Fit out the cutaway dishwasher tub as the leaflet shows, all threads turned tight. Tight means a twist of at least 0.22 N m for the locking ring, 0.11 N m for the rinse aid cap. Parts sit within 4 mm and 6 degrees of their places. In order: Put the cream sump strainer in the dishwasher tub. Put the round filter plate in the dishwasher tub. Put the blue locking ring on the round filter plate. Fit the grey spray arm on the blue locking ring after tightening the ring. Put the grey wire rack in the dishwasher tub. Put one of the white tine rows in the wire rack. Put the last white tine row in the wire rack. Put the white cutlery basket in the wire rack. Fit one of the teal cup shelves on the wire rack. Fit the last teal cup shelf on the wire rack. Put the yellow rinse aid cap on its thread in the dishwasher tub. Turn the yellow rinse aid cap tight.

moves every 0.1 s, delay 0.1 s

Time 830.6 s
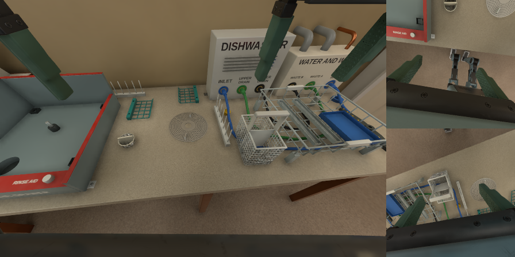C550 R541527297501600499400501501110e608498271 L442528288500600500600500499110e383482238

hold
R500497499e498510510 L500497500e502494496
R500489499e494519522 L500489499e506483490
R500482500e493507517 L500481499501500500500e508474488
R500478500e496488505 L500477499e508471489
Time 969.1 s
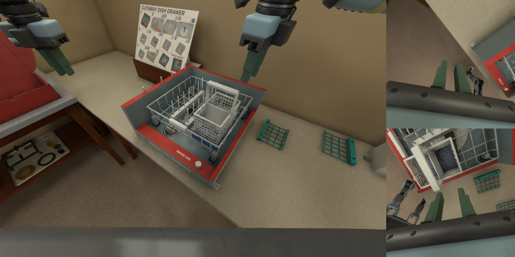C550 R538546332500600502570498571030e600508283 L400552350501600499600499502016e384521279

R560508496500519500500
R560509496500518500500
R560510496499518500500
R559510495499518500503e529511474
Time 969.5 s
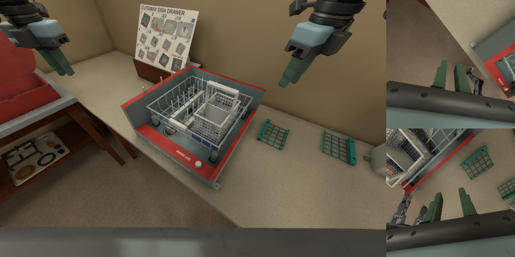C550 R568550329500600502589499545033e618513273 L400553350501600499600499502016e384521279

R560510495500519500500e527510472
R560509496500518500500
R560510496500518500500
R559509496500518500500
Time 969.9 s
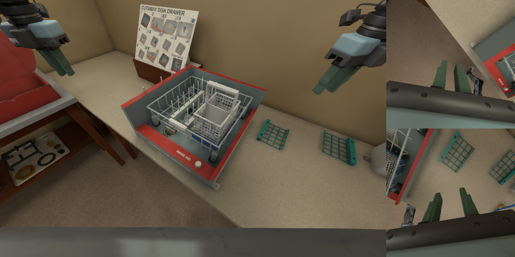C550 R594554327500600501598500518036e630519261 L400553350501600499600499502016e384521279

R560510496499519500500
R561510495499519500503
R560510495500518499500e509506485
R560509496500518499500
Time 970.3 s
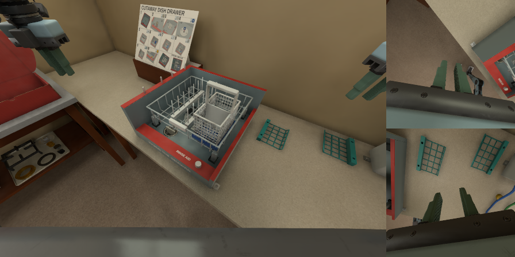C550 R621558325499600500599501490038e636525252 L400553350501600499600499502016e384521279

R559509496500518500500
R560510496500518500500
R560511496500518499500
R558514496500518499503
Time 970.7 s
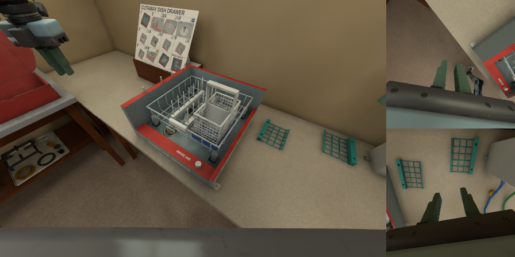C550 R647562323499600500593501463039e638527249 L400552350501600500600499502016e384521279

R549526497500515500500
R537540499500511500500
R520552500500506499500e502514500
R507558501
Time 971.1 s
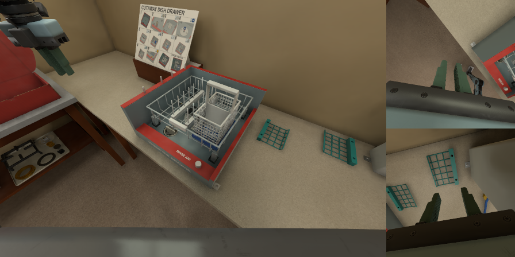C550 R669574321499600500582501442042e638531252 L400552350501600499600499502016e384521279

R501557501
R499551501
R499539501
R499526501
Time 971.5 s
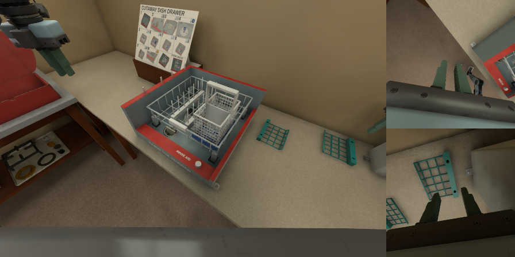C550 R671599321500600500581500441042e639539251 L400553350500600499600500502016e384521279

R499513501
hold
R500500500
hold
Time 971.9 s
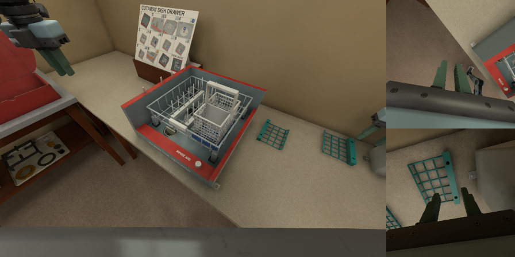C550 R670606321500600500581500441042e639541252 L400553350501600499600500502016e384521279

R501501500
R501508500
R501517499
R502526498
R503531498
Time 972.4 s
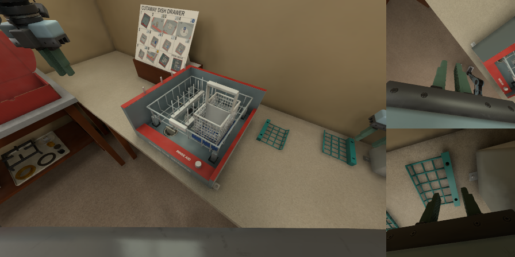C550 R671608321500600500581500441042e638542252 L400553350501600499600499502016e384521279

R503530499
R502526499
R502520499
R501514500501500499500
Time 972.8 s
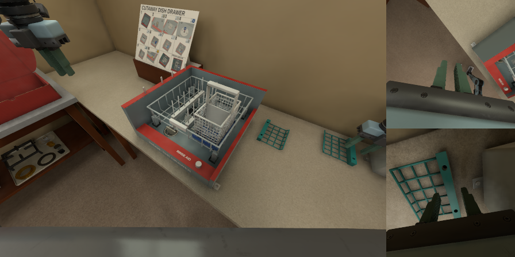C550 R672621320500600500581500441042e637547254 L400553350501600499600499502016e385521279

R501508500
R500502499500500500500
hold
R501500500
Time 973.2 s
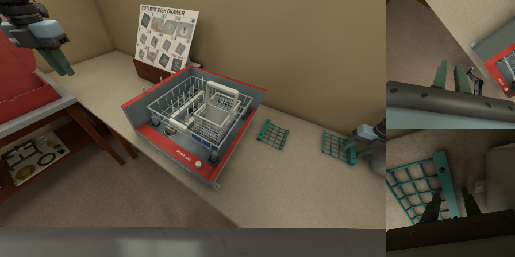C550 R671626320500600500581500441042e637549255 L400553350501600499600499502016e384521279

hold
hold
R500500500500500500467
hold
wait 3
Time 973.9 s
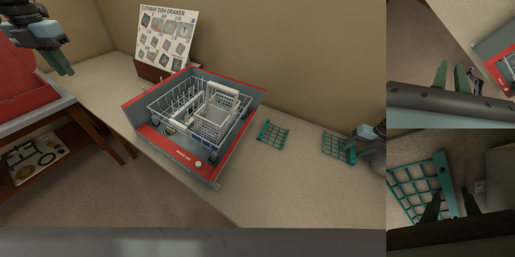C550 R672626320500600500581500441042e637549255 L400553350501600499600499502016e384521279

hold
hold
hold
R501498500
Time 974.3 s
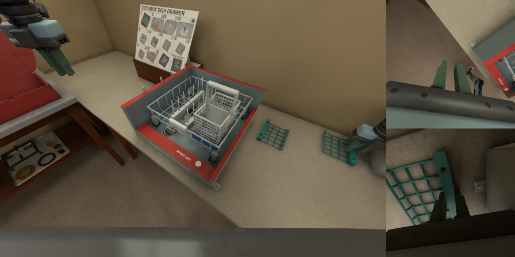C550 R672626320500600500581500441017e637549255 L400553350501600499600499502016e384521279

R501488500
R500475500
R500459499e505480491
R502447498
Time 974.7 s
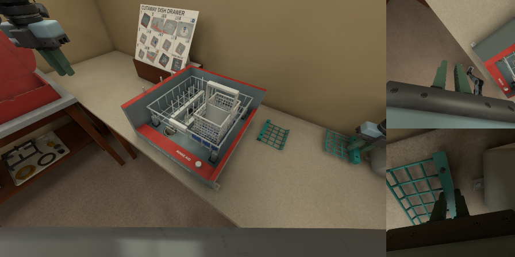C550 R671621320500600500581500442017e638546253 L400553350501600499600499502016e384521279

R502441498
R501502499
R501500500500500500500
hold
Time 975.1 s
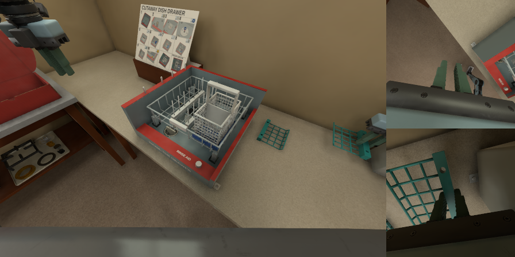C550 R671612320501600501581500441017e639542252 L400553350501600499600499502016e385521279

hold
hold
R491496500
R480491501
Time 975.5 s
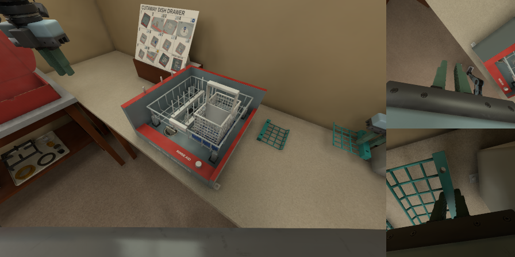C550 R671611320501600501581500441017e639542252 L400553350501600499600499502016e384521279

R472487502
R470484502
R474478502
R478473501500498501500
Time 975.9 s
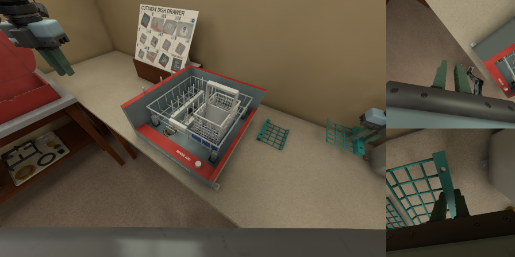C550 R659605321501600501581500442017e641540247 L400553350501600499600499502016e384521279

R478468503500488501500
R474466507500477500500
R469473509500469499500
R466482510500465500500e495491510
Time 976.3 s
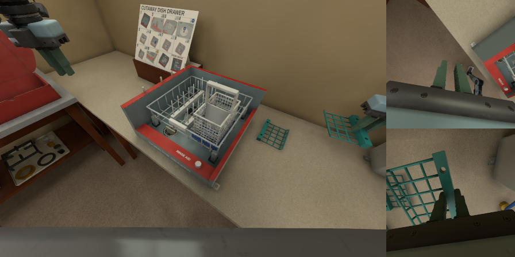C550 R650593323500600501590500457017e641537246 L400552350500600499600500502016e384521279

R465487511500464500500e495491511
R465488510500464500500
R464488510500463500500
R464488510500463500500
